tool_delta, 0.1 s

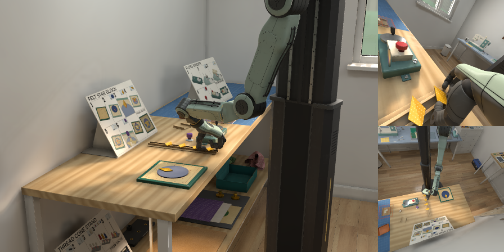R 98 735 2069, -1 99 16, 97 -2 23, 25, tips 22 26 128, 22 87 131, 8 53 89, -14 48 79. Base. Camera 746, 0 29 96, 100 0 0

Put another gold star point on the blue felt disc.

R500500501500500500497t500503501i500496500m500500500r500500500 B500500500
